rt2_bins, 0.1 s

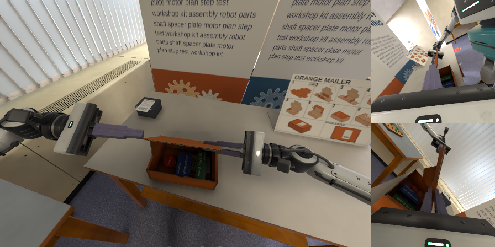R 409 -76 957, 29 94 -16, 72 -11 68, 9. L 374 127 1057, 2 -98 -18, -92 5 -38, 0. Base. Head 0 44. Camera 152 0 1312, 72 0 -69, 0 -100 0

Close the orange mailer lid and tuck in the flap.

0 127 128 127 127 123 127 255 122 126 118 128 128 128 254 128 128 128 128 128
